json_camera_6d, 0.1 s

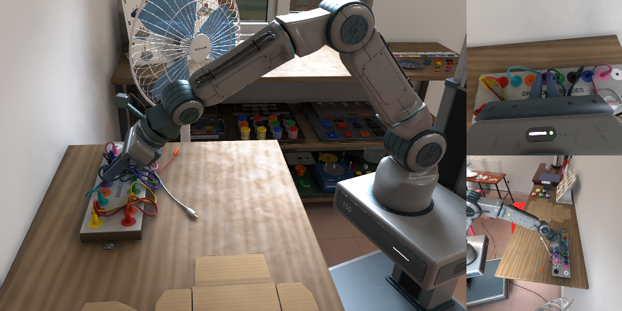R -260 38 912, -72 63 29, -10 -51 85, 9. Camera 545, 2 -87 -50
{"arm": {"position": [-0.260, 0.038, 0.912], "rotation": [-0.686, -0.586, -0.432, -0.103, -0.509, 0.854], "gripper": 0.009}}

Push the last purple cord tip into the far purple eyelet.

{"arm": {"position": [-0.261, 0.045, 0.916], "rotation": [-0.696, -0.577, -0.427, -0.103, -0.508, 0.855], "gripper": 0.000}}
